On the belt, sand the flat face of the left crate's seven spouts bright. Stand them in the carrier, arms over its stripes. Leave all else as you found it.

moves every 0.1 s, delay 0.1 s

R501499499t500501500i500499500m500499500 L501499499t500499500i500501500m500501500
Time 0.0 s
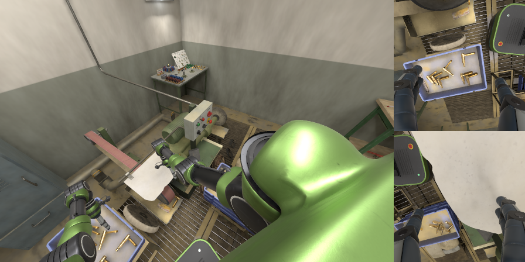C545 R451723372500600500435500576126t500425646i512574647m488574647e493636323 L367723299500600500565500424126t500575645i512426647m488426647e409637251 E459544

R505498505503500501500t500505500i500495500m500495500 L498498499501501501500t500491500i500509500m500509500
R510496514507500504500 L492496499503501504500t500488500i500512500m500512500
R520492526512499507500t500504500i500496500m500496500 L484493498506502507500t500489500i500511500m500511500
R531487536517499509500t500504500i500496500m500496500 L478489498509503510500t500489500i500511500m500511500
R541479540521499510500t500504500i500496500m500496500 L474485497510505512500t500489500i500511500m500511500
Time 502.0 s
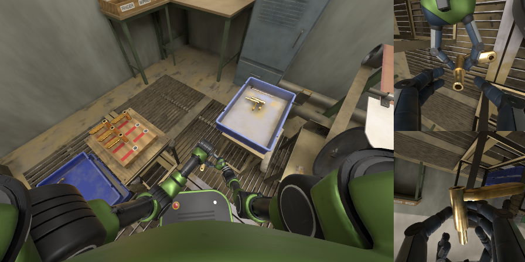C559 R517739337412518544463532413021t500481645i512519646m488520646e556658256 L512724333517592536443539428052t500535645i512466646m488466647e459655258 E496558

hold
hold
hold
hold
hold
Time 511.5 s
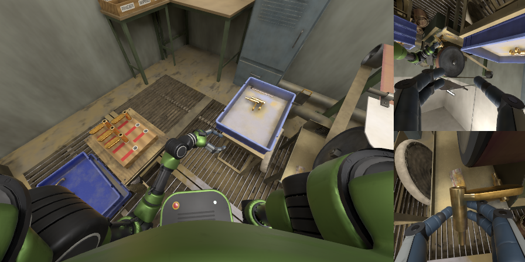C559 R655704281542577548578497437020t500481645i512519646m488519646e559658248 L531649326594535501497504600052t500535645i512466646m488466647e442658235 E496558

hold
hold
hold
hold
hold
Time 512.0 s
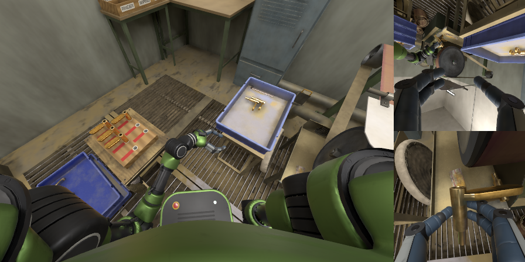C559 R655704281542577548578497437020t500481645i512519646m488519646e559658248 L531649326594535501497504600052t500535645i512466646m488466647e442658235 E496558

hold
R500487500501500498500
R501478501503500497500
R503474504
R505478507
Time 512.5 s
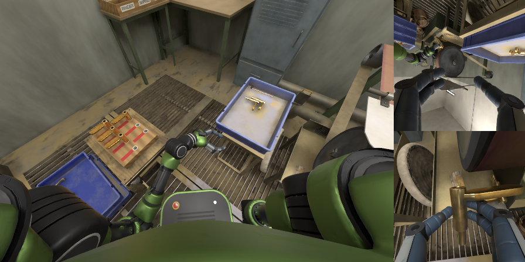C559 R655701282543575549577497437020t500481645i512519646m488519646e559658248 L531649326594535501497504600052t500535645i512466646m488466647e442658235 E496558

R506483509
R506488508
R505490506
R503492504
R501492502
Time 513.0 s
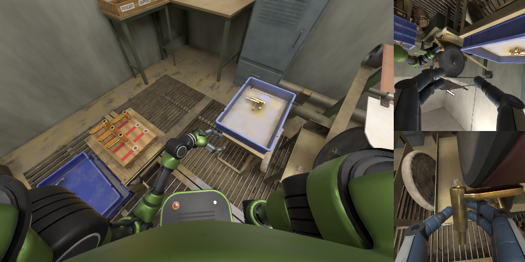C559 R658696285544575550577497437020t500481645i512519646m488519646e561658249 L531649326594535501497504600052t500535645i512466646m488466647e442658235 E496558

R500493501
R500494500i500472487
hold
hold
hold
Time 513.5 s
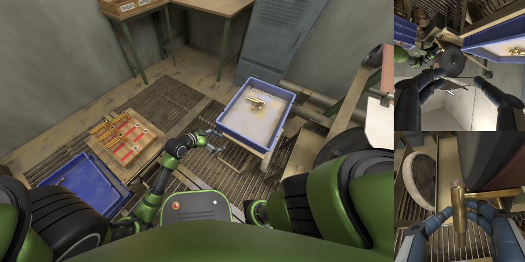C559 R658695285543575550577498437020t500481645i512519646m488518646e561658249 L531649326594535501497504600052t500535645i512466646m488466647e442658235 E496558

hold
hold
hold
hold
hold
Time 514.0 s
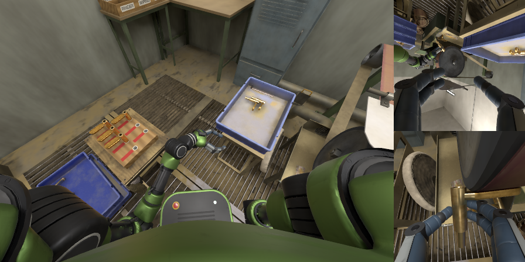C559 R658695285543575550577498437020t500481645i512519646m488518646e561658249 L531649326594535501497504600052t500535645i512466646m488466647e442658235 E496558

R499496499
hold
hold
R499496499
hold
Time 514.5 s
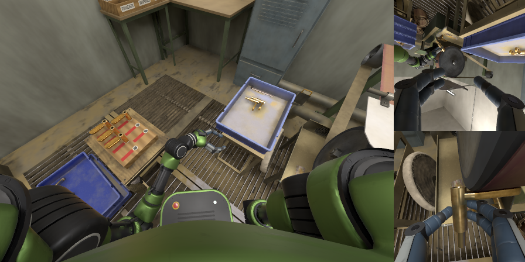C559 R658695285543575550577498437020t500481645i512519646m488518646e561658249 L531649326594535501497504600052t500535645i512466646m488466647e442658235 E496558

hold
hold
hold
hold
hold
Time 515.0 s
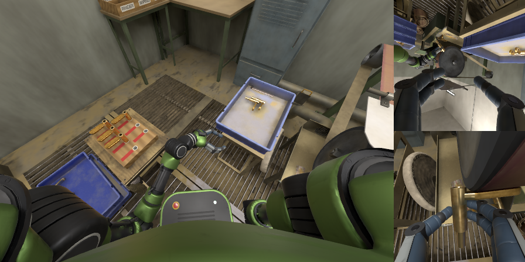C559 R658695285543575550577498437020t500481645i512519646m488518646e561658249 L531649326594535501497504600052t500535645i512466646m488466647e442658235 E496558

hold
hold
hold
hold
Ri500472485
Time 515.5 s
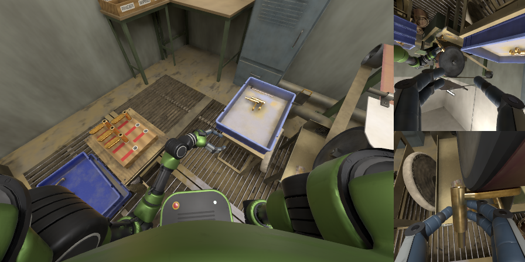C559 R658695285543575550577498437020t500481645i512519646m488518646e561658249 L531649326594535501497504600052t500535645i512466646m488466647e442658235 E496558

hold
hold
hold
hold
hold
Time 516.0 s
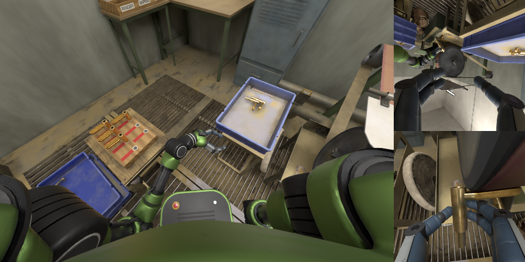C559 R658695285543575550577498437020t500481645i512519646m488518646e561658249 L531649326594535501497504600052t500535645i512466646m488466647e442658235 E496558

hold
R499496499
hold
R499495499
R499495499
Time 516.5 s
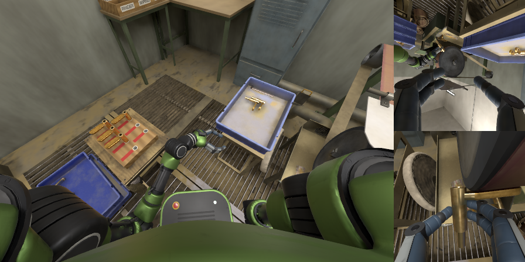C559 R658694285543575550577498437020t500481645i512519646m488518646e561658249 L531649326594535501497504600052t500535645i512466646m488466647e442658235 E496558

hold
hold
hold
hold
hold
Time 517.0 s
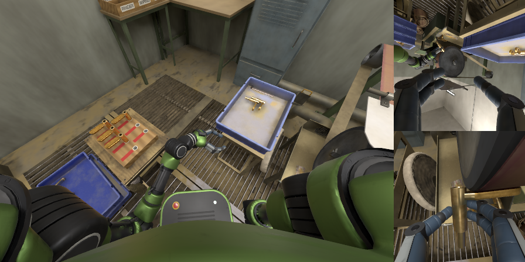C559 R658694285543575550577498437020t500481645i512519646m488518646e561658249 L531649326594535501497504600052t500535645i512466646m488466647e442658235 E496558

hold
R500499500
R501501502
R502502503
R503503504
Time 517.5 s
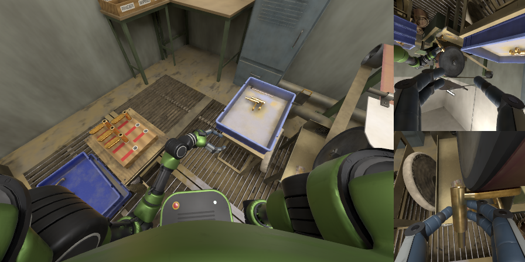C559 R658695285543575550577498437020t500481645i512519646m488518646e561658249 L531649326594535501497504600052t500535645i512466646m488466647e442658235 E496558

R503503504
R503504504
R503503504500500498500
R503502503
R503502503
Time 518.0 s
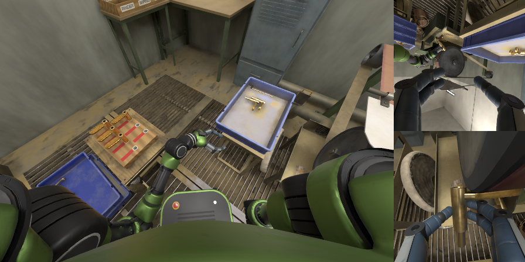C559 R659698287543575550577498437020t500481645i512519646m488518646e562658249 L531649326594535501497504600052t500535645i512466646m488466647e442658235 E496558

R503502503
R503502504
R503502504
R502501503
hold
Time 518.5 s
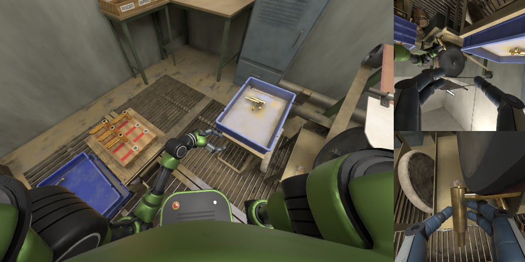C559 R660700288544575550577497436020t500481645i512519646m488518646e563658249 L531649326594535501497504600052t500535645i512466646m488466647e442658235 E496558

hold
hold
hold
hold
hold
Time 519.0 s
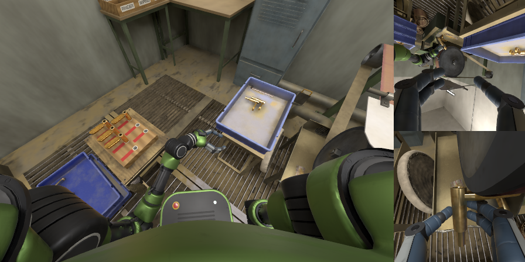C559 R660700289544575550577497436020t500481645i512519646m488518646e563658249 L531649326594535501497504600052t500535645i512466646m488466647e442658235 E496558

hold
hold
hold
hold
hold
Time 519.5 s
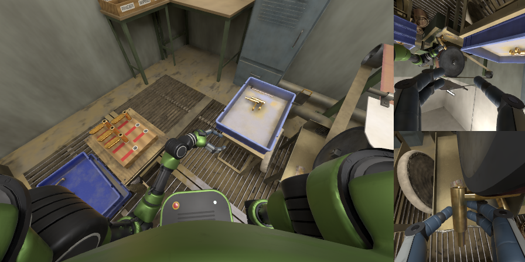C559 R660700289544575550577497436020t500481645i512519646m488518646e563658249 L531649326594535501497504600052t500535645i512466646m488466647e442658235 E496558

hold
hold
hold
R500496499
hold
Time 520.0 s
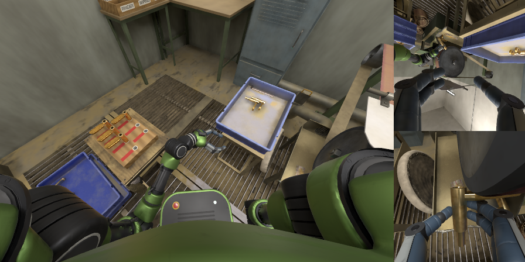C559 R660700289544575550577497436020t500481645i512519646m488518646e563658249 L531649326594535501497504600052t500535645i512466646m488466647e442658235 E496558

hold
hold
hold
hold
hold
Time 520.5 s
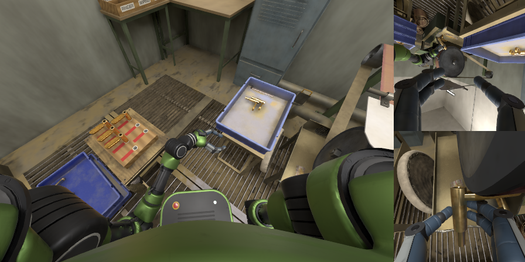C559 R660700288544574550577497436020t500481645i512519646m488518646e563658249 L531649326594535501497504600052t500535645i512466646m488466647e442658235 E496558

hold
hold
hold
hold
hold
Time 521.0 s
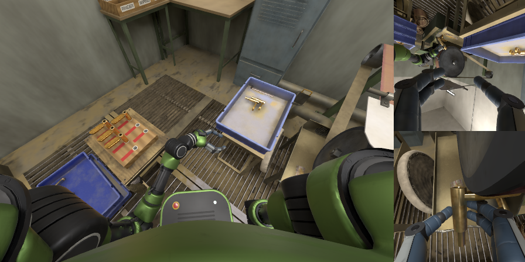C559 R660700288544574550577497436020t500481645i512519646m488518646e563658249 L531649326594535501497504600052t500535645i512466646m488466647e442658235 E496558

hold
hold
hold
hold
R499497499
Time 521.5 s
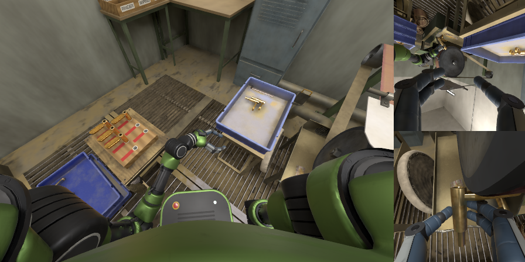C559 R660700288544574550577497436020t500481645i512519646m488518646e563658249 L531649326594535501497504600052t500535645i512466646m488466647e442658235 E496558

hold
hold
hold
hold
hold
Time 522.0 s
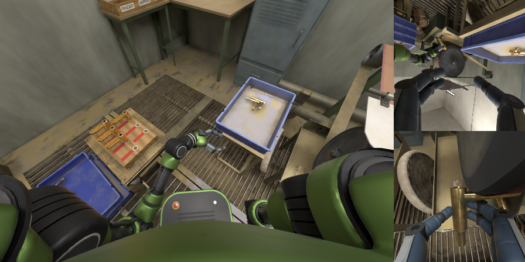C559 R660700288544574550577497436020t500481645i512519646m488518646e563658249 L531649326594535501497504600052t500535645i512466646m488466647e442658235 E496558

hold
hold
hold
hold
hold
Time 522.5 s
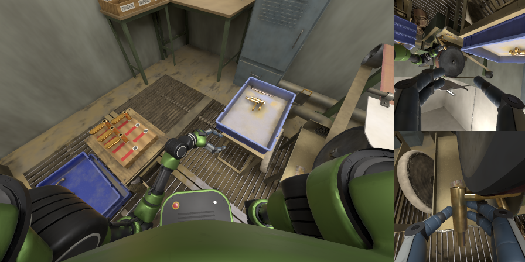C559 R660700288544574550577497436020t500481645i512519646m488518646e563658249 L531649326594535501497504600052t500535645i512466646m488466647e442658235 E496558

hold
hold
hold
hold
hold
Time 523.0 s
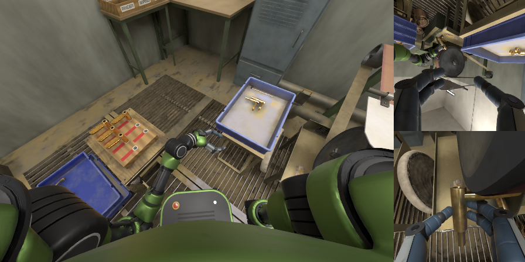C559 R660700288544574550577497436020t500481645i512519646m488518646e563658249 L531649326594535501497504600052t500535645i512466646m488466647e442658235 E496558

hold
hold
hold
hold
hold
